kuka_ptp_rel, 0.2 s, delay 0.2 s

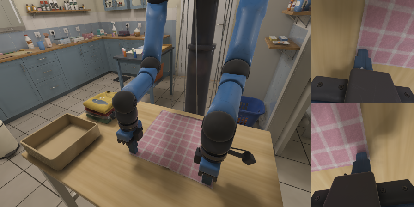R joints -9 29 66 0 -95 -77, 603 -134 814, 0 0 -100, 100 -8 0, 0. L joints -7 34 58 0 -92 -88, 627 151 814, 0 1 -100, -100 8 0, 0. Torso joints 680. Base. Camera 941 127 1284, -77 -35 -53, -39 92 -5

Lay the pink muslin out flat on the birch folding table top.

R: PTP_REL {A1 -0.02, A2 0.17, A3 -0.46, A4 0.00, A5 0.28, A6 0.02}
R: GRIP(4.6)
L: PTP_REL {A1 -0.02, A2 -0.05, A3 0.08, A4 0.00, A5 -0.03, A6 0.02}
L: GRIP(2.6)
